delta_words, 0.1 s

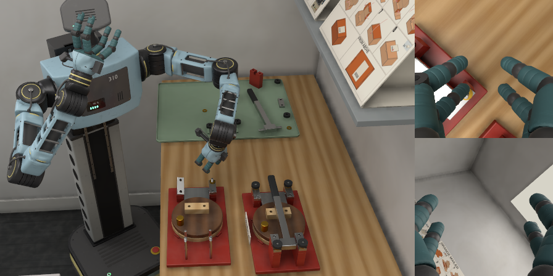R -293 603 1238, 36 -76 55, -42 -66 -63, 99, tips 19 -58 131, 19 58 131, -19 58 131, -19 -58 131. L 2 1163 1314, -19 91 37, 68 -15 71, 35, tips 18 26 131, 19 -25 131, -19 -25 131, -19 26 131. Base. Camera 1282, 0 63 78, 100 0 0

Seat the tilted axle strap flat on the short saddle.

R right 0 tipaway 0 open 1t500500500i500500500m500499500 L left 55 down 1 near 59 tipnear 3 cw 24 tipleft 12 close 1i500500500m500500500r500500500 B500500500
